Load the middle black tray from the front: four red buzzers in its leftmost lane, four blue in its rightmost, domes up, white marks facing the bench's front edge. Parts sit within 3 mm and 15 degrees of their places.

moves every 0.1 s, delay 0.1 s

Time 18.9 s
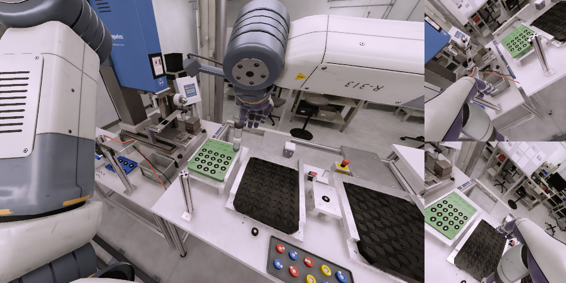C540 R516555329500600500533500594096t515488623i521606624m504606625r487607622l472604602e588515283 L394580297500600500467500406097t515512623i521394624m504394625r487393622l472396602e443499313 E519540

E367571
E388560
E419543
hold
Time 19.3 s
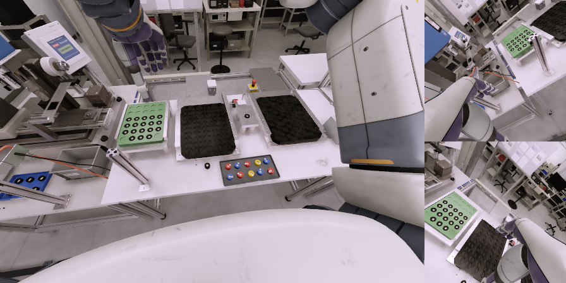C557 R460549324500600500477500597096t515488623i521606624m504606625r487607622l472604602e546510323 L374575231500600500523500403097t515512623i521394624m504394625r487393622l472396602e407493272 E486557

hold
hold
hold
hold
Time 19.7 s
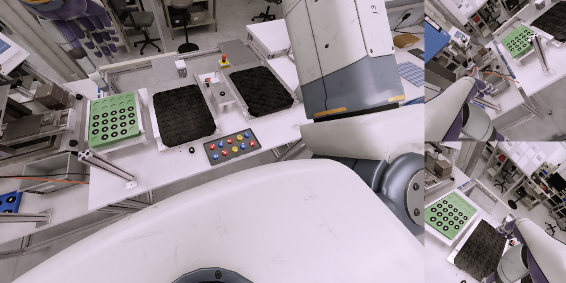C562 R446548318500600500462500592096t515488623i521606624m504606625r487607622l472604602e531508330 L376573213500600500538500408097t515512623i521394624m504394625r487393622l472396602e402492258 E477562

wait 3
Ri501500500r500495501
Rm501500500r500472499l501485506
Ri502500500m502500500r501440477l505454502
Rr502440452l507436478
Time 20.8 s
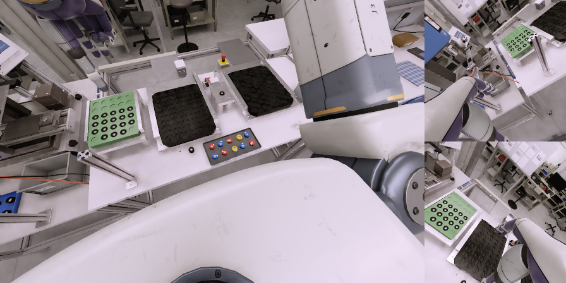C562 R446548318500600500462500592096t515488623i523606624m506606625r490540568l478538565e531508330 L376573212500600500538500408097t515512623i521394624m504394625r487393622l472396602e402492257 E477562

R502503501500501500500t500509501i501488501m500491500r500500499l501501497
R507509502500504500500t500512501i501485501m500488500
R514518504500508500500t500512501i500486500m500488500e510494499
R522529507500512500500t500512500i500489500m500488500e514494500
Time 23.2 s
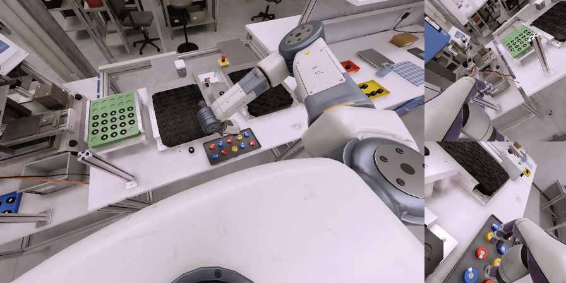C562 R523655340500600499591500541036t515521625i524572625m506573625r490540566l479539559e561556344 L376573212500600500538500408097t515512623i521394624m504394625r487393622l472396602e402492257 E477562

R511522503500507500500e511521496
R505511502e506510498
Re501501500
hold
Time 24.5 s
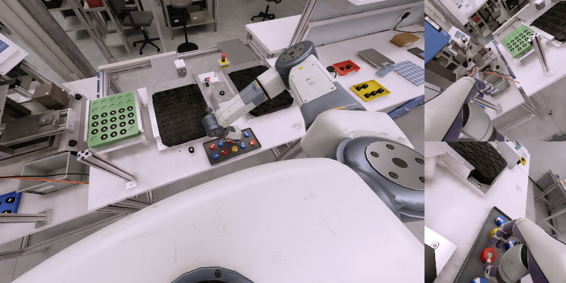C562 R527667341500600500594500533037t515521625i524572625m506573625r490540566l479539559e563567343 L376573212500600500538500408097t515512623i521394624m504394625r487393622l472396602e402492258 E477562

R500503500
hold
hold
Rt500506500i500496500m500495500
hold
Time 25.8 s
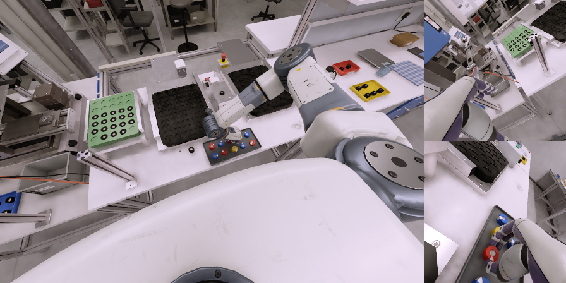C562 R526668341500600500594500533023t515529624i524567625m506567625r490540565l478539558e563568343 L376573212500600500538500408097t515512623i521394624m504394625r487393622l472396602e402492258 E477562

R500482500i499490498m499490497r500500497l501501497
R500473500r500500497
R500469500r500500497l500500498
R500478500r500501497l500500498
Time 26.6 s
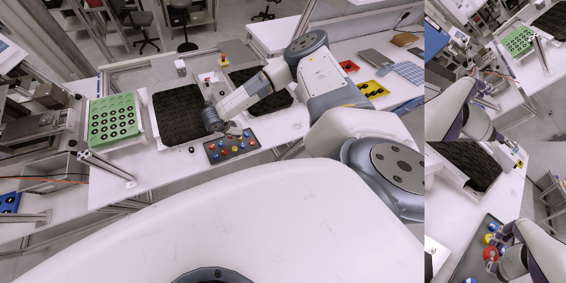C562 R526656341500600500594500533022t515529624i524567625m506566625r490541558l478540553e566561343 L376573212500600500538500408097t515512623i521394624m504394625r487393622l472396602e402492258 E477562

R489497500500494500500t501519494r500501499l500501499
R476494500500487500500
R461493500500480500500
R451493500500475500500i498490497r500501499
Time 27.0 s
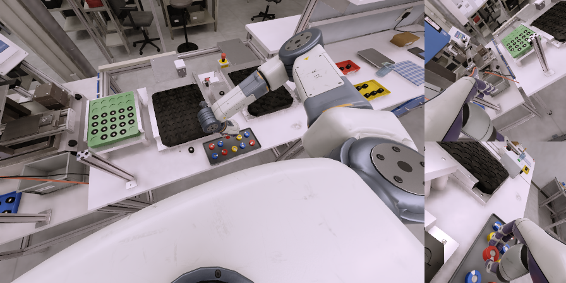C562 R520655341500600500590500544022t515529624i524567625m506566625r490541557l478542551e563560344 L376573212500600500538500408097t515512623i521394624m504394625r487393622l472396602e402492258 E477562

R445493500501471500500
R442494500500469500500
R441495499500468500500
R441496499500468501500
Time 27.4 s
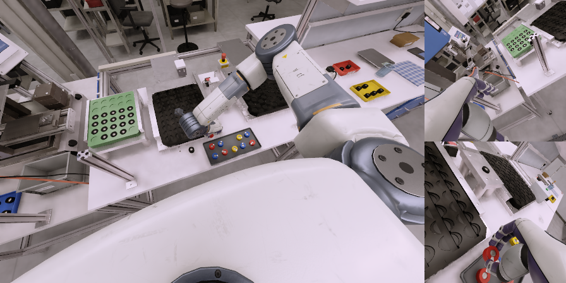C562 R498652341501600500565500576022t515529624i523567625m506566625r490542556l478542551e546558344 L376573212500600500538500408097t515512623i521394624m504394625r487393622l472396602e402492258 E477562

R441496499500468501500e469497495
R440497500500468500500e479509495
R440498500500468500500e481515494
R442499500500469501500e480507494
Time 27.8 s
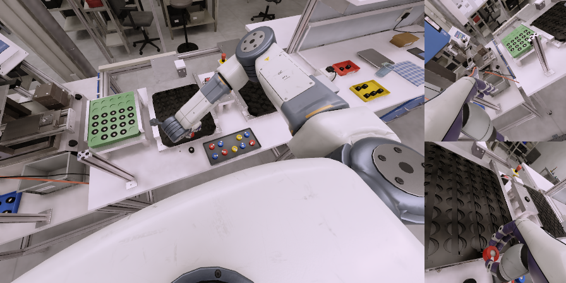C562 R473651341501600500524500597022t515529624i523567625m506566625r490542556l478542551e533559343 L376573212500600500538500408097t515512623i521394624m504394625r487393622l472396602e402492258 E477562

R447500500500471501500e477501493
R452501500500474501500
R464504500500481501500
R475505500500487501500
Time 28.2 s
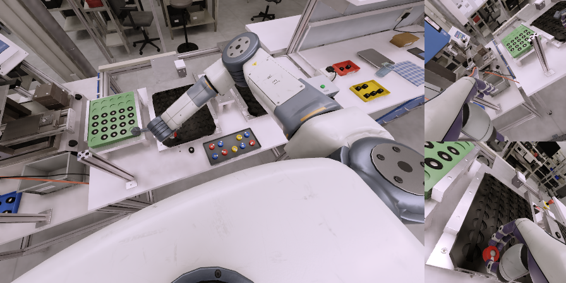C562 R452652341501600500486500599022t515529624i523567625m506566625r490542556l478542551e524560340 L376573212500600500538500408097t515512623i521394624m504394625r487393622l472396602e402492258 E477562

R488504500500493501500
hold
hold
hold
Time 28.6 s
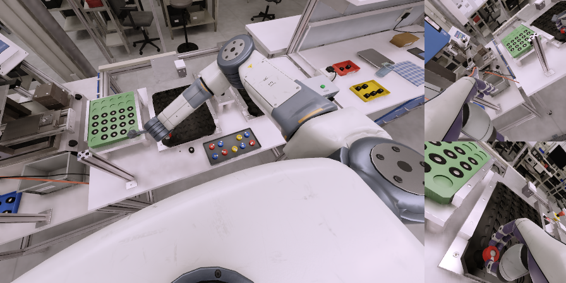C562 R447653341500600500477500597022t515529624i523567625m506566625r490542556l478542551e521561339 L376573212500600500538500408097t515512623i521394624m504394625r487393622l472396602e402492257 E477562

hold
R499503498500503500500
R498506497500506500500
R498508497
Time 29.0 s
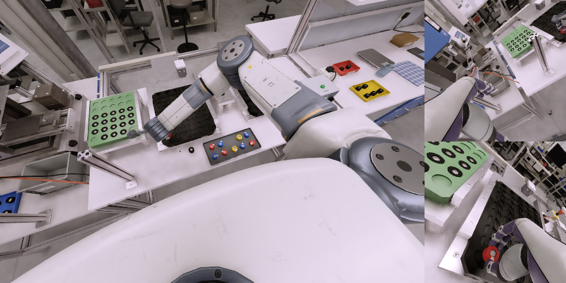C562 R447653341500600500479500598022t515529624i523567625m506566625r490542556l478542551e521561339 L376573212500600500538500408097t515512623i521394624m504394625r487393622l472396602e402492257 E477562

R500509499
R501510500
R500510500
R500509500
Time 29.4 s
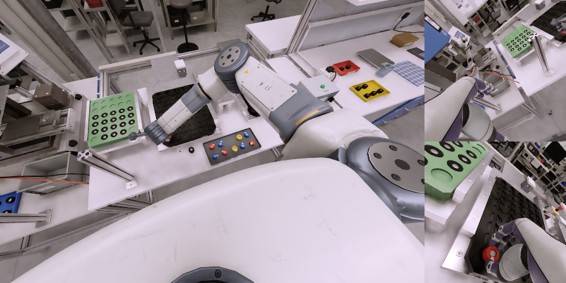C562 R447657341500600500482500598022t515529624i523567625m506566625r490542556l478542551e519564337 L376573212500600500538500408097t515512623i521394624m504394625r487393622l472396602e402492257 E477562

R500507500
hold
hold
hold
Rt501509498i499495499m500495499
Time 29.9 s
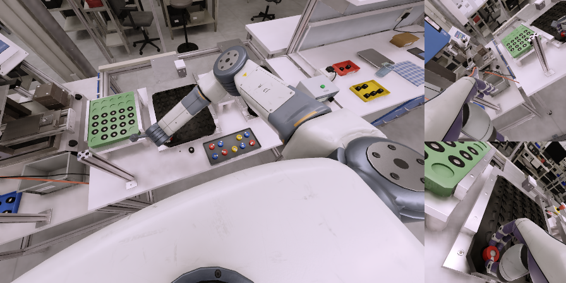C562 R447659341500600500482500598022t515529624i523567625m505566625r490542556l478542551e519566337 L376573212500600500538500408097t515512623i521394624m504394625r487393622l472396602e402492258 E477562

Rt500499500i500499500m500499500
Rt500498500i500502500m500502500
Rt500496500i500504500m500504500
Rt500494500i500506500m500506500r500499502l500499501
Rt500493500i500505500m501506500r500497503l500498504
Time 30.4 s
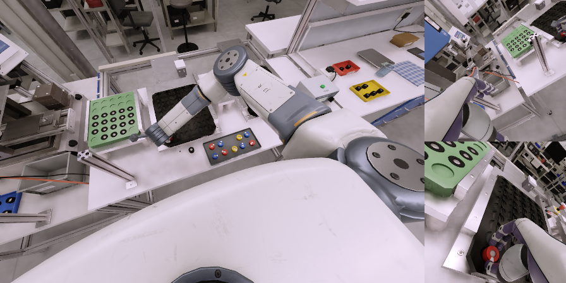C562 R447659341500600500482500598027t514527624i523569626m505568625r490542556l478542551e519566337 L376573212500600500538500408097t515512623i521394624m504394625r487393622l472396602e402492257 E477562

Rt501493500i500502500m501505500r500499506l500499503
Rt501494500m501504500r500499504l501499506
R501496500500501500500r500500503
R502487500500502500500r500500502l501499504
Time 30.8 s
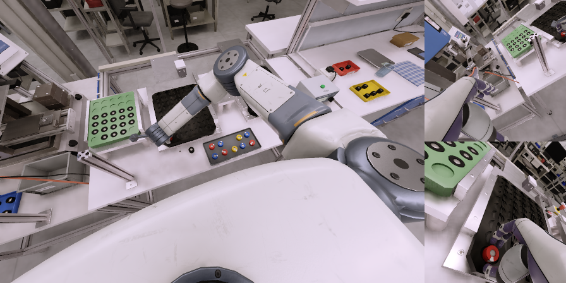C562 R447659341500600500482500598038t515520624i523573626m506574625r490540561l478540555e519566337 L376573212500600500538500408097t515512623i521394624m504394625r487393622l472396602e402492258 E477562

R512483500500508500500t500502500i500498500m500499500r500500504
R529486500500518500500t500508499i500496499m500496499r500500502l501500500
R545492499500527500500t500503500i500499500m500499500r500500503l500500501
R555496500500533500500t500507499i500497499m500497499r500501500l500500499
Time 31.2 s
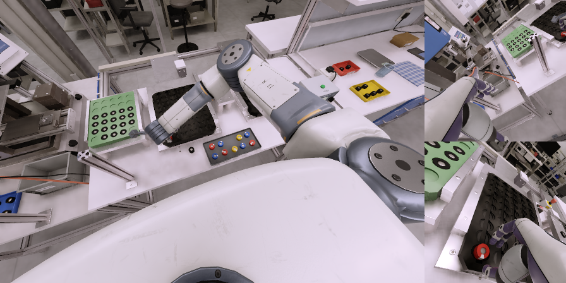C562 R453654340500600500495500600037t515520624i523571625m507574625r490540565l479539559e522563339 L376573212500600500538500408097t515512623i521394624m504394625r487393622l472396602e402492257 E477562

R560499499500537500500t500498501i500502501m500500501r500500501l500500501
R561500499500538500500i500502500
R561501499500538499500
R561502499500538499500
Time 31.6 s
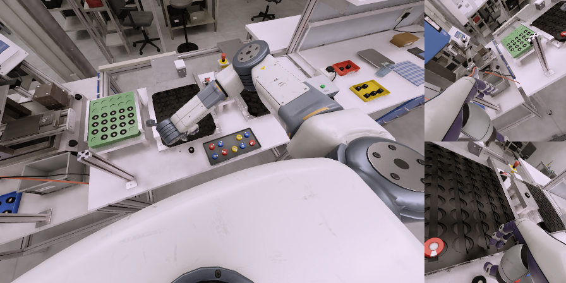C562 R476653340499600500542500591035t515522624i523571626m507573625r491540566l479539559e533566342 L376573212500600500538500408097t515512623i521394624m504394625r487393622l472396602e402492257 E477562

R561503499500538499500
R561503499500537499500
R561504499499537500500
R560504499499537500500
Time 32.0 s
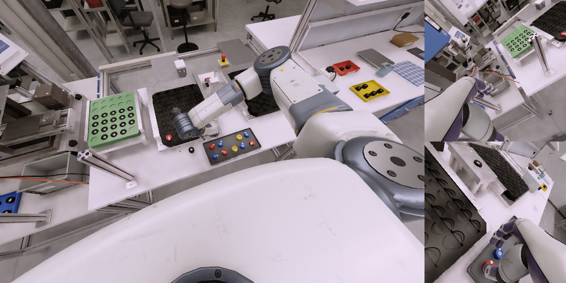C562 R501654339500600501582500557036t515521625i523572625m507573626r491540566l479539560e550570343 L376573212500600500538500408097t515512623i521394624m504394625r487393622l472396602e402492257 E477562

R560505499499537500500
R560505499500537499500
R560506499500537499500
R559507499500537500500
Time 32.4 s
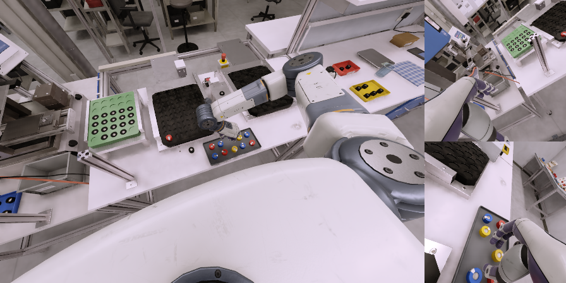C562 R525656338499600500600501508036t515521625i523572625m507573626r491540566l479539560e571572340 L376573212500600500538500408097t515512623i521394624m504394625r487393622l472396602e402492257 E477562

R558508499500536500500
R553509499499532500500
R544510500499527500500
R531511500500519500500
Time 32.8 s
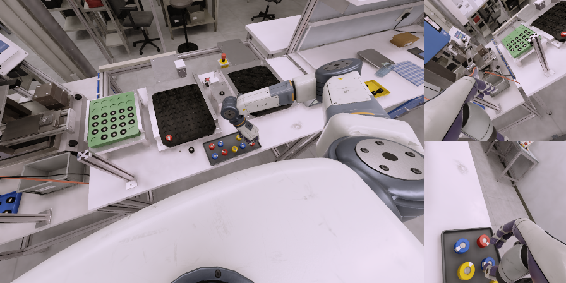C562 R548659338500600500591500459036t515521625i523572625m507573626r491540566l479539560e592571332 L376573212500600500538500408097t515512623i521394624m504394625r487393622l472396602e402492257 E477562

R517509500500511500500
R507505500
hold
hold
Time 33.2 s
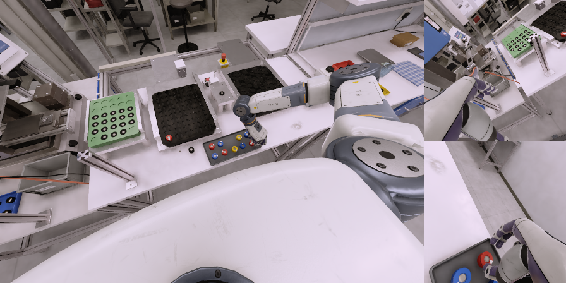C562 R557662337500600500581500442036t515521625i523572625m507573626r491540566l479539560e598571328 L376573212500600500538500408097t515512623i521394624m504394625r487393622l472396602e402492257 E477562

hold
R498502499
R495505499
R496508499
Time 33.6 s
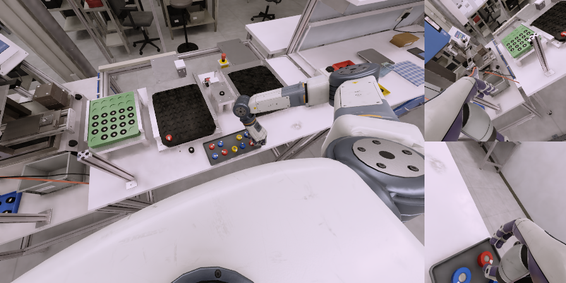C562 R557663337500600500582500442036t515521625i523572625m507573626r491540566l479539560e598571328 L376573212500600500538500408097t515512623i521394624m504394625r487393622l472396602e402492258 E477562

R498509500
R500510500
R500510500
R500508500
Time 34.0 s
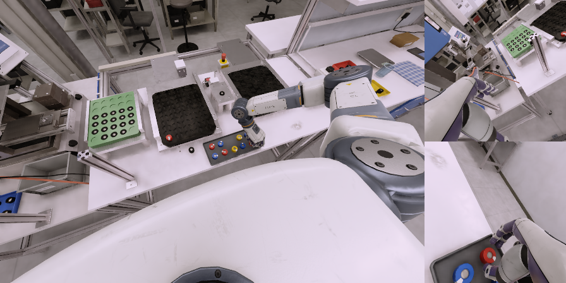C562 R556667337500600500582500442036t515521625i523572625m507573626r491540566l479539560e596573329 L376573212500600500538500408097t515512623i521394624m504394625r487393622l472396602e402492257 E477562

R500506500e495500503
Re497499502
hold
hold
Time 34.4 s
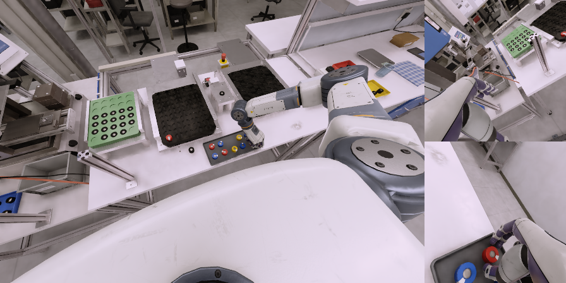C562 R556669337500600500582500442036t515521625i523572625m507573626r491540566l479539560e595574329 L376573212500600500538500408097t515512623i521394624m504394625r487393622l472396602e402492257 E477562

hold
Rt500506500i500496500m500494500
hold
Ri500496500m500494500
Rt500505500i500496500m500494500
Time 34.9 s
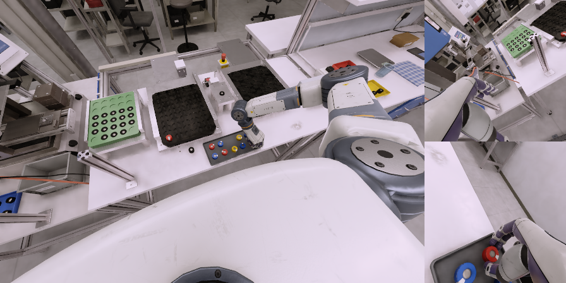C562 R556669337500600500582500442028t515526625i523569625m507568626r491540566l479539560e595574329 L376573212500600500538500408097t515512623i521394624m504394625r487393622l472396602e402492257 E477562

Rt499500500i500496500m500499500
Ri500495500
R500496500t500505499i500499500m500496499
R500487500t501515496i499497499m499492497r499501498l500500498
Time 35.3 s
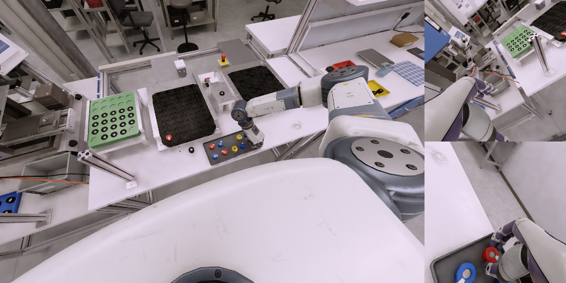C562 R556669337500600500582500442026t515525625i524566626m507567626r491540566l479539560e595574329 L376573212500600500538500408097t515512623i521394624m504394625r487393622l472396602e402492257 E477562

R500477501t502518495i499496498m499491497r500500497
R500469500i499494498l501500497
R500473500i499493498m500491497r500500497
R500485500r500500497l501501497
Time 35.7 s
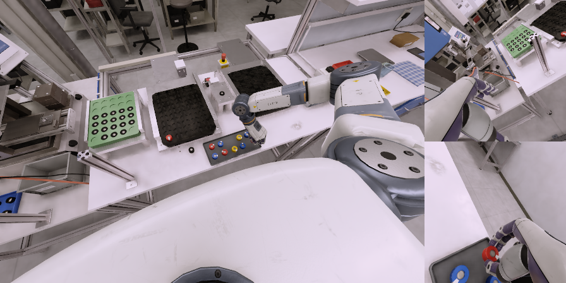C562 R556659337499600500582501442023t516528624i523567625m506565626r490540563l479539557e598570329 L376573212500600500538500408097t515512623i521394624m504394625r487393622l472396602e402492257 E477562

Rt501516495i499492498m500490496
Rr500500497l500500498
R500501500t501517495l500500498
Ri499492498r500501497l500500498
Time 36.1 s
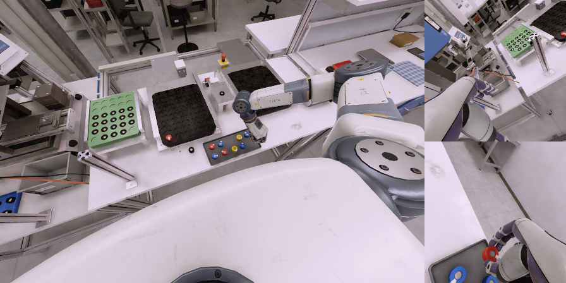C562 R556657337500600500582500442023t516528624i523566625m506565626r490540560l479540554e599568328 L376573212500600500538500408097t515512623i521394624m504394625r487393622l472396602e402492257 E477562

Rt501518495m500490496l500501498
R492499501500498499500i499491498l500501498
R479496502500494499500t501519495m500489496r499501498
R461494504500489500500l500501499
R445494506500484500500t501520494r499501499l500501499
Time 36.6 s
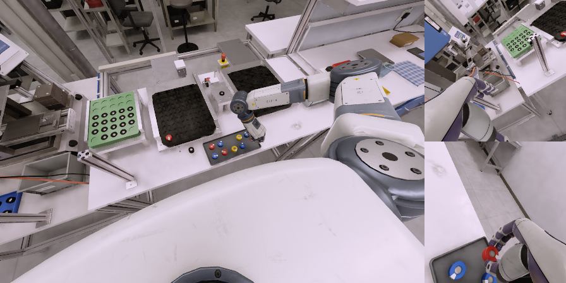C562 R552656338500600500584500445023t516528624i524566625m506565626r490541557l479541552e596569330 L376573212500600500538500408097t515512623i521394624m504394625r487393622l472396602e402492258 E477562

R434494507500481500500r500502499e442507524
R429494507500479500500i499491497e435504522
R428495507500479500500e429496519
R429496507501479500500e426491514
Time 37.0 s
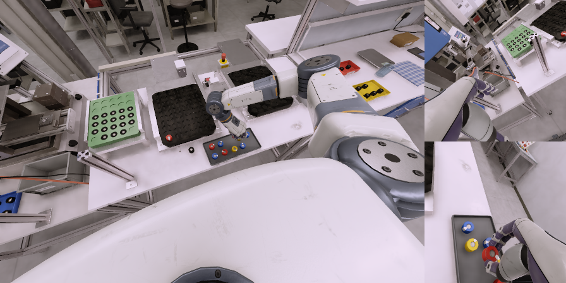C562 R528653340500600500595500468022t516528624i524566625m507565626r490543556l478542551e575572339 L376573212500600500538500408097t515512623i521394624m504394625r487393622l472396602e402492257 E477562

R428496507501479500500e423485508
R428496506500478500500e427489500
R427496507500478501500e431494493
R428498507500479501500
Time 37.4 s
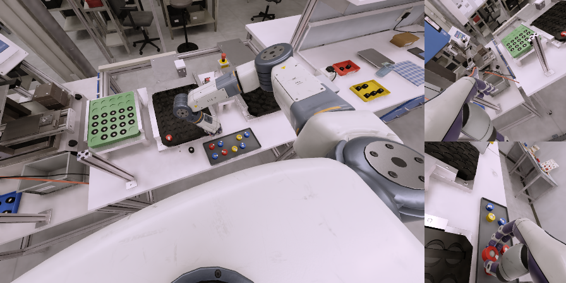C562 R499652344501600500600499498022t516528624i524566625m507565626r490543556l478542551e544567343 L376573212500600500538500408097t515512623i521394624m504394625r487393622l472396602e402492258 E477562

R428498507500479501500
R429499507500478500500e441508475
R430500507501479501500e449517471
R434501506501480501500e453523467
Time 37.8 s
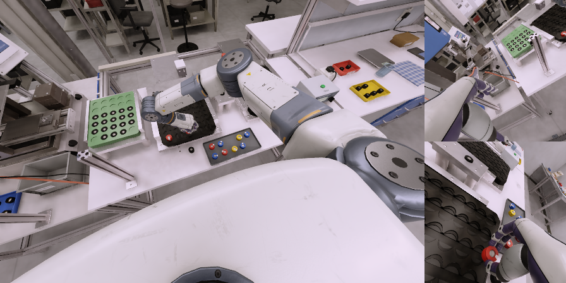C562 R469651347501600499596499528022t516528624i524566625m507565626r490543556l478542551e517568336 L376573212500600500538500408097t515512623i521394624m504394625r487393622l472396602e402492258 E477562

R447503505501484500500e462523467
R462505504501488500500e471518471
R479506503501493501500e483513482
R491504502
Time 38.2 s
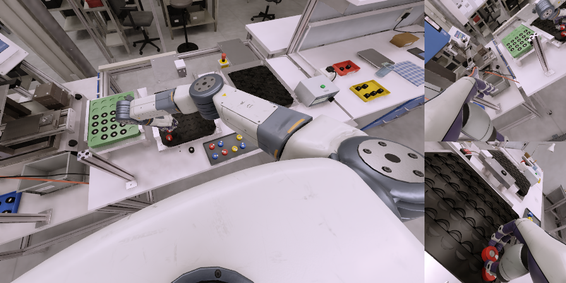C562 R447652349501600500587499549022t516528624i524566625m507565626r490543556l478542551e500577323 L376573212500600500538500408097t515512623i521394624m504394625r487393622l472396602e402492258 E477562

hold
hold
hold
hold
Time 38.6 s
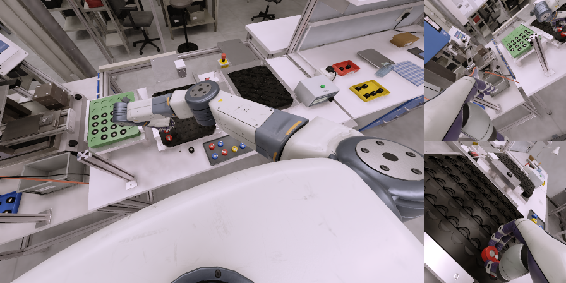C562 R444653349500600500586500552022t516528624i524566625m507565626r490543556l478542551e498578320 L376573212500600500538500408097t515512623i521394624m504394625r487393622l472396602e402492257 E477562

hold
R500507499500505500500
R501513498500508500500e493513487
R500514497500507500500e493515486
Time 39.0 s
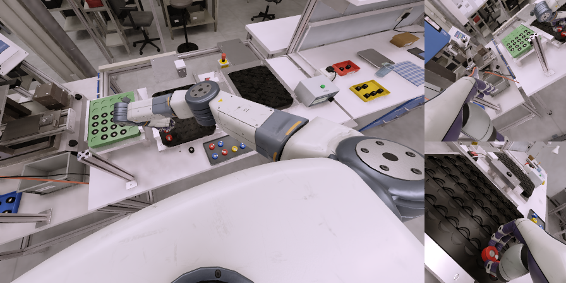C562 R444654350500600501587500549022t516528624i524566625m507565626r490543556l478542551e498579320 L376573212500600500538500408097t515512623i521394624m504394625r487393622l472396602e402492257 E477562

R500511499e496509491
R500509500
R501507501
hold
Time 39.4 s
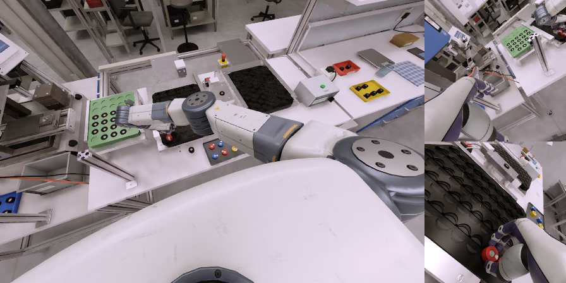C562 R444658349500600500590500544022t516528624i524566625m507565626r490543556l478542551e496583316 L376573212500600500538500408097t515512623i521394624m504394625r487393622l472396602e402492258 E477562

hold
hold
Rt501515496i498493498m500492497
Rt500505499i499498499m500497499
Rt500499500i500501500m500501500
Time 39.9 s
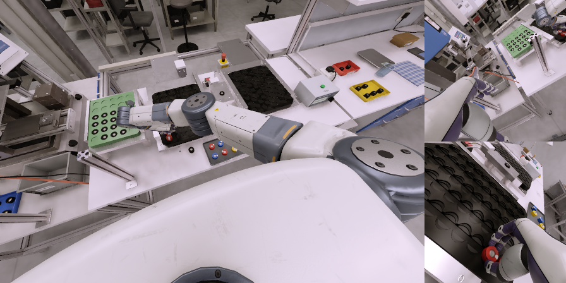C562 R444659349500600501590500544022t516528624i524566625m507565626r490543556l478542551e495583315 L376573212500600500538500408097t515512623i521394624m504394625r487393622l472396602e402492258 E477562

Rt500497500i501503500m500503500
Rt500495500i501505500m500505500
Rt500493500i500507500m500508500r500498504l500498504
Ri499504501m500508500l500499503
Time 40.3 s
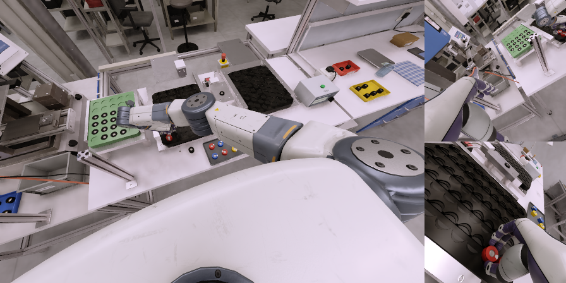C562 R444659349500600501590500544028t516526624i524569625m507568625r490543556l478542551e495583315 L376573212500600500538500408097t515512623i521394624m504394625r487393622l472396602e402492258 E477562

Rt499494500r500498507l501498506
R500500500t499496500i500499500r500500504l500500503
R501492499m499502500r500500503l500500503
R504484499499502500500t500501500m500499500r500500502l500500502
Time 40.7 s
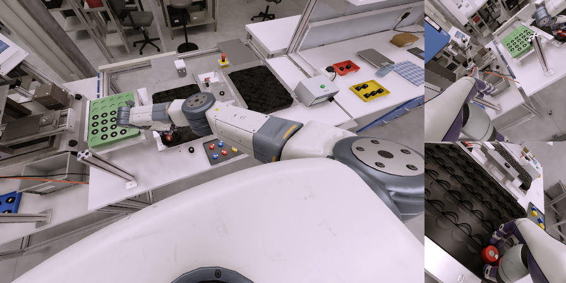C562 R444659349500600501590500544040t515519624i524573626m507575625r490541562l479540556e495583315 L376573212500600500538500408097t515512623i521394624m504394625r487393622l472396602e402492258 E477562

R519483495499511500500t500502500m500497500r500500502
R535488491500521500500t500503500r500500502
R550495487500528500500r500500502l500500501
R556499486500532500500e550507528
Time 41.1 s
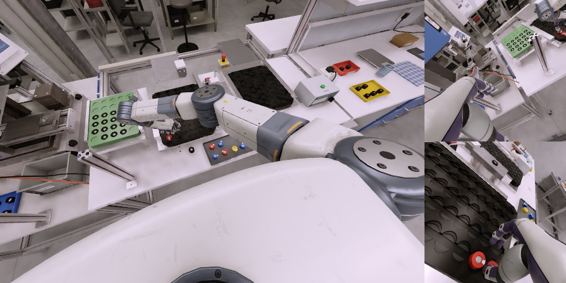C562 R451653347500600500595500531038t515520624i524572625m506573625r490541564l478540558e504582323 L376573212500600500538500408097t515512623i521394624m504394625r487393622l472396602e402492258 E477562

R560503485499535500500r500499501e553500528
R559504484499535500500l501499501e553494526
R560507483499535499500e555490524
R559509484499534499500e555487520
